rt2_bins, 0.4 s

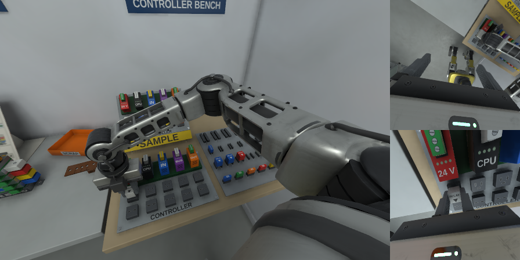R 415 -13 41, 0 0 -100, -31 -95 0, 25. L 364 174 472, 0 0 -100, 0 -100 0, 110. Base. Head -36 38. Camera 109 -51 473, 64 -46 -62, -58 -81 0

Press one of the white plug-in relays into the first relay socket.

0 128 128 121 128 128 128 255 128 128 128 128 128 128 0 128 128 128 128 128
